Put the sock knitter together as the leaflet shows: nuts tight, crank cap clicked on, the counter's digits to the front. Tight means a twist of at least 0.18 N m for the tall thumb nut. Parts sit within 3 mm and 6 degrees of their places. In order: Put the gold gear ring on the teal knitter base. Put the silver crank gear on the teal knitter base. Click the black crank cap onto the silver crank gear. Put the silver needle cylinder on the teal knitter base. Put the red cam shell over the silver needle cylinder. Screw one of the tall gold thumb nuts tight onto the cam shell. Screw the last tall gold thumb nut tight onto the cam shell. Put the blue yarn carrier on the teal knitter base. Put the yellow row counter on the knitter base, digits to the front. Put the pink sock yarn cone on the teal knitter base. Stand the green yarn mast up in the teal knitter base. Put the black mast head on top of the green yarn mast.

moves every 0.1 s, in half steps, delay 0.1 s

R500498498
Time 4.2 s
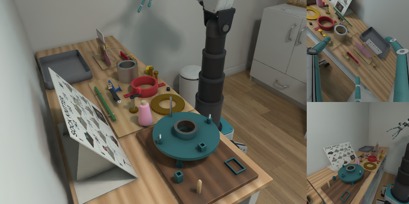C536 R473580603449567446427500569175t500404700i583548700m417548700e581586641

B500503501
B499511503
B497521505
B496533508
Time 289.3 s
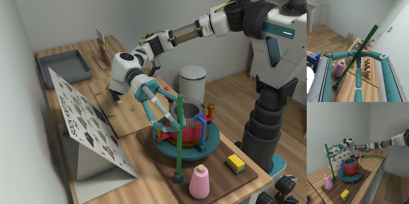C536 R510603362553519417416500446004t500489699i504505697m496505697e495607507

R504526499e510528498
R502518500e508518500
R502510500
hold
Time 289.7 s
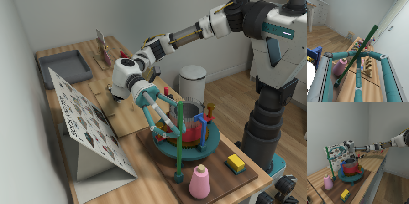C536 R510607362553519417416501446004t500489699i504505697m496505697e496610506

hold
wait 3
Rt500519493i483487491m517488491
R504498501t500506498i494495498m506496498
Rt500499500i501500500m499500500
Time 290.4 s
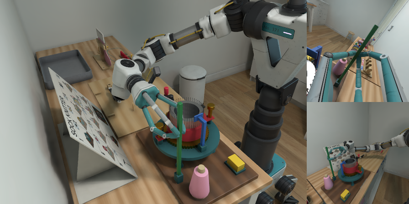C536 R510607362553519417416501446005t500488699i504506697m496506697e497611506

Rt500499500i501500500m499500500
R502498500t500499500i501501500m499501500
Rt500499500i502501500m498501500
Rt500495500i506503500m493503500
Rt500487500i514505501m487505501
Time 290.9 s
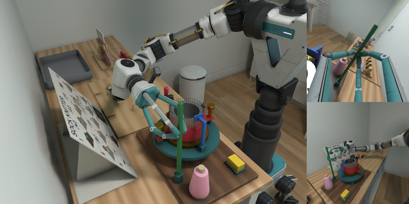C536 R510607362553519417416501446011t500485699i506507698m493507698e497611506

Rt500484500i517507501m483507501
Rt500490500i514506501
Rm492503501
Ri503501501
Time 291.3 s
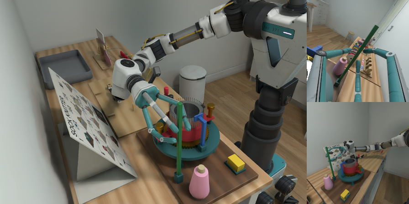C536 R510607362553519417416501446045t500469699i524515699m476514699e497611506

hold
hold
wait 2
R501496504
R494492516
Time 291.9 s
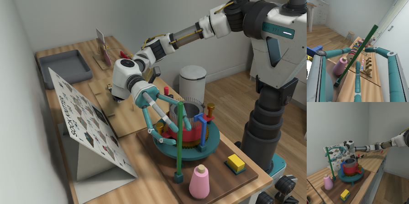C536 R510607362553519417416501446048t500470699i526515700m474515700e497611506

R485484530
R475476543505500503500
R470470554509500504500
R462482573519502510500
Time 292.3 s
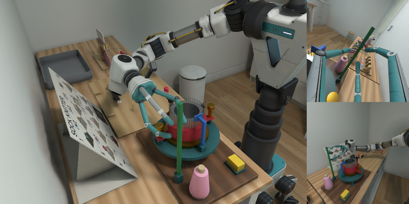C536 R506604369552521417416501446048t500470699i526515700m474515700e496607511

R452500592528502516500
R443516608536502520500e497426573
R441522613538502522500e500426568
R439524615538502522500e503430563
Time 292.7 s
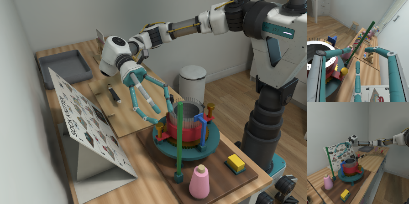C536 R496607386548540422414502448048t500470699i526515700m474515700e495596523

R441524615538502522500
R441524613540502521500
R441524613540500523500
R441524613540500523500
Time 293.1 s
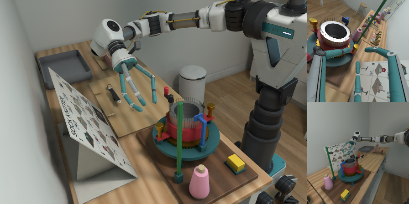C536 R485613407540562433414502450048t500470699i526515700m474515700e497586532

R441524613540502523500
R441524613540502521500e508458527
R442526610540502521500
R442526610540502521500
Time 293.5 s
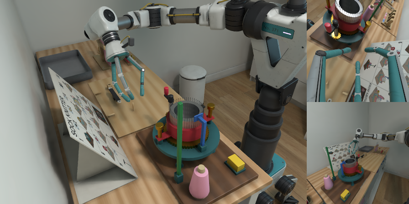C536 R473619427530581449413502451048t500470699i526515700m474515700e498579538

R442528610540502523500
R442526610540502523500
R442528610540502523500
R442528608540502521500
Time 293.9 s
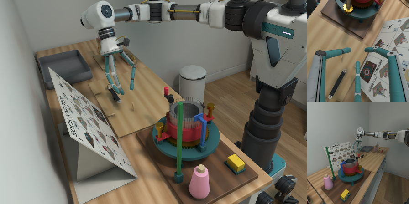C536 R462625448518593469412501453048t500470699i526515700m474515700e500575541

R442528610540502521500
R442528610538502522500
R445532606538502522500e510486516
R458544582531502517500
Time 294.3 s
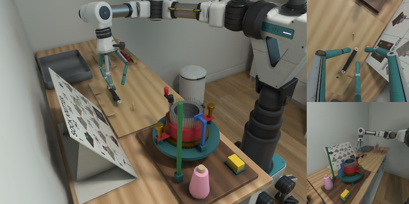C536 R450631468506599490411501454048t500470699i526515700m474515700e501573544

R472556556522502513500
R487558530
R495546512505500505500
R500530502
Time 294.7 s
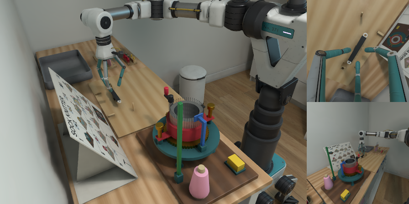C536 R446641477500600500411500455048t500470699i526515700m474515700e502574546

R503516497
hold
hold
hold
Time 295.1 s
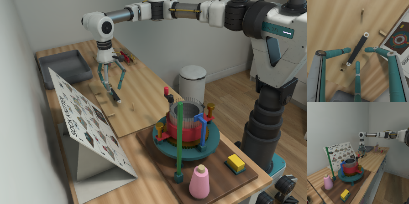C536 R446643476500600500411500455048t500470699i526515700m474515700e502575546

R504514499
R504530499
R504540501
R502536500498500500500
R502524500
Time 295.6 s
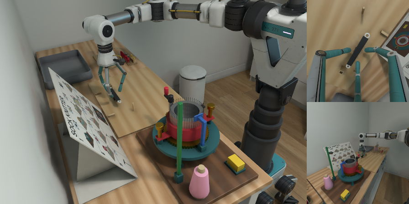C536 R446649477500600500411500455048t500470699i526515700m474515700e503576546

hold
hold
hold
hold
Rt500505500i495497500m505497500
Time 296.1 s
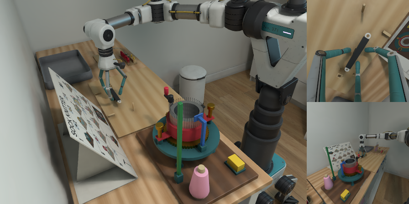C536 R446651476500600500411500455048t500470699i526515700m474515700e503577546

Rt500511500i490494500m510495500
Rt500511500i490494500m511494500
Ri495497500m505497500
Rt500505499i493496498m507496498
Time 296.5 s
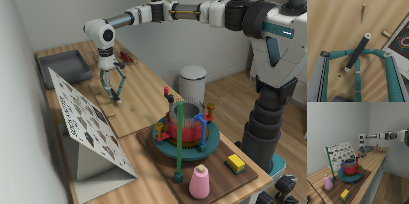C536 R446651476500600500411500455026t500480700i517510700m484510700e503577546

Rt500512496i484491494m515491494
Rt500520492i476485489m524486489
Rt500520492i482486491m519486491
R504486499t500523492i489485494m512485494
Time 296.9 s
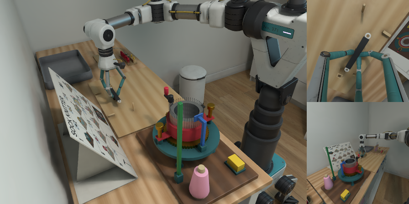C536 R446651476500600500411500455012t500482698i505508696m495508696e503577546

R504468499t500521493i490484495m509484495
R504446499i484486492m515486492
R502430500
R506416492
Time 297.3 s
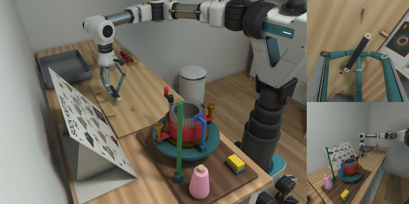C536 R446644476500600499411499455012t500482698i505508696m495508696e503575546

R514402480
R526400455
R543410428
R554424407e471474447
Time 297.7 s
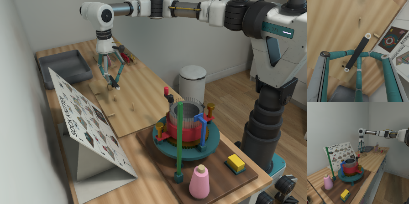C536 R449628470499600499411499455012t500482698i505508696m495508696e500571542

R559432395
R561434393
R561434393
R561436395
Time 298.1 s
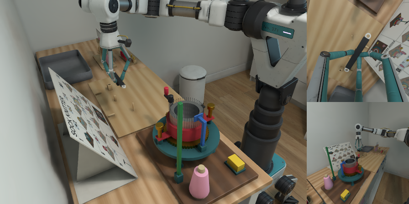C536 R459617452499600500411499455012t500482698i505508696m495508696e495567531

R561436395e475462422
R561436395e481448422
R561434393e487434421
R563434394i486485492e491438418
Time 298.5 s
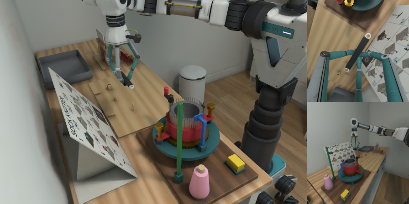C536 R469606434499600500411499455012t500482698i505508696m495508696e491558517

R563436394e496434415
R561436395
R559434395i485486492m515486492
R561434395e515438406
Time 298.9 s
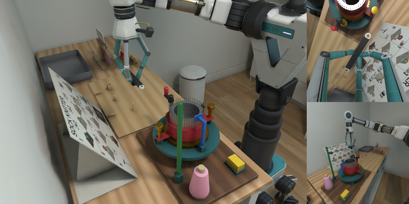C536 R479596416500600500411500455012t500482698i505508696m495508696e491548501

R561436395e521430407
R561434395e526434403
R563434394e529446398
R561436395
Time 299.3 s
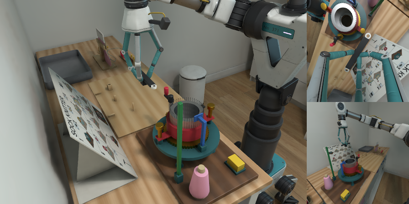C536 R490585398500600500411500455012t500482698i505508696m495508696e495536483

R561438393e541454398
R561436393e552448399
R563436394e559452393
R561434395e565462392
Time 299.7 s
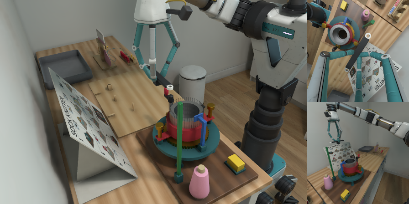C536 R500574380500600500411500455012t500482698i505508696m495508696e504527465

R559436395
R552458409
R542496433
R526528463
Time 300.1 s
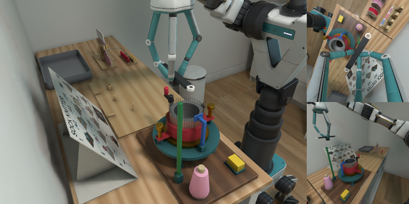C536 R509567363500600500411500455012t500482698i505508696m495508696e515524448

R511542485
R503534497
R502522500
R504510499
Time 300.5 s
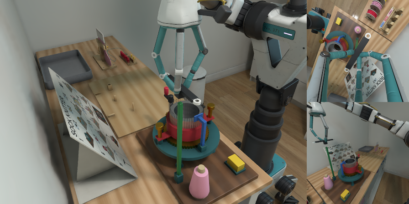C536 R510573362500600500411499455012t500482698i505508696m495508696e513527447

R504504499
hold
hold
R504498499
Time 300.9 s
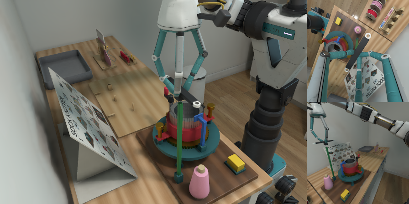C536 R510574362500600499411499455012t500482698i505508696m495508696e513527448

hold
R504502499501500498500
R502510500501500496500
R501518498501500494500
R500518498501500496500
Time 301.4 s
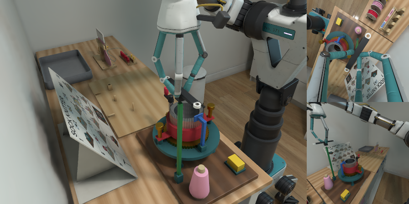C536 R510575361502600500411501455012t500482698i505508696m495508696e512528447

R502514500
R504510499
hold
hold
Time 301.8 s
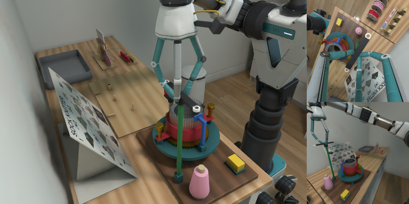C536 R510577361503600500411503455012t500482698i505508696m495508696e512529447

R502504500
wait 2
R502500500
R502494500
R504492499
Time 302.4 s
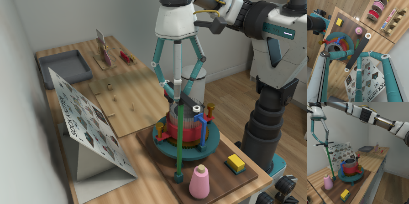C536 R510577362503600500411503455012t500482698i505508696m495508696e512530447

R504492499
R504492499
hold
hold
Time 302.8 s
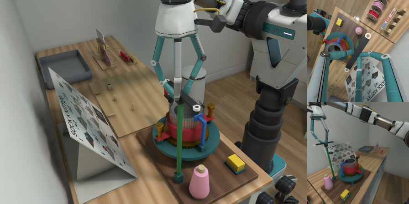C536 R510576361503600500411503455012t500482698i505508696m495508696e512529447

hold
R504502501
R504506501
R504510499
R502508500
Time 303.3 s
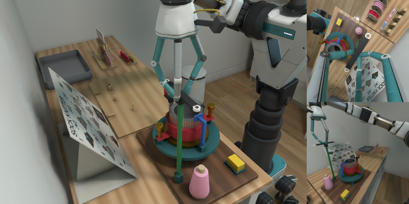C536 R510577361503600500411503455012t500482698i505508696m495508696e512529447

hold
hold
hold
hold
R504510499
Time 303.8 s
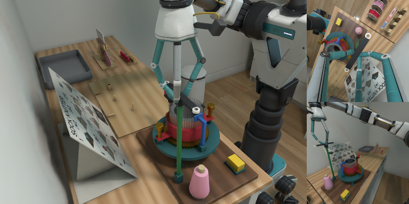C536 R510578361503600500411503455012t500482698i505508696m495508696e512530447

R504520499
R504526499
R504520499
R504512499
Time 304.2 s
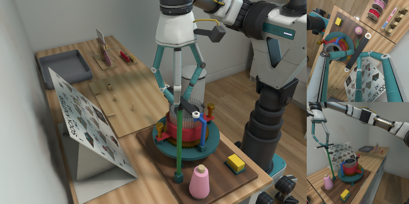C536 R510582361503600500411503455012t500482698i505508696m495508696e510531448

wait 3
Rt500516495i489489494m511489494
Rt500505498i496496498m504496498
Rt500499500i501500500m499500500
Rt500499500i501501500m499501500
Rt500499500i502501500m498501500
